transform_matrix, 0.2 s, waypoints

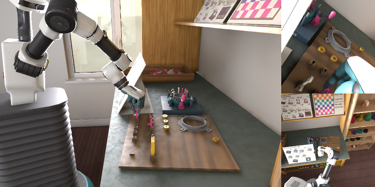R 466 -372 69, 0 0 -100, 86 -51 0, 0, tips 15 36 124, 16 54 126, 6 44 66, -10 40 59, -21 40 54. Base. Camera 111 -1181 477, 39 85 -34, 90 -43 -2
matrix: 0.505 0.863 0.001 0.466 0.863 -0.505 0.002 -0.372 0.003 0.000 -1.000 0.069; gripper: 0.000; thumb: 0.015 0.036 0.124; index: 0.016 0.054 0.126; middle: 0.006 0.044 0.066; ring: -0.010 0.040 0.059; little: -0.021 0.040 0.054
base: 0.000 0.000 0.000

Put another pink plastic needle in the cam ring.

matrix: 0.505 0.863 0.000 0.465 0.863 -0.505 0.004 -0.372 0.003 -0.002 -1.000 0.078; thumb: 0.016 0.045 0.121; index: 0.018 0.041 0.121; middle: 0.006 0.044 0.064; ring: -0.010 0.041 0.057; little: -0.021 0.041 0.052
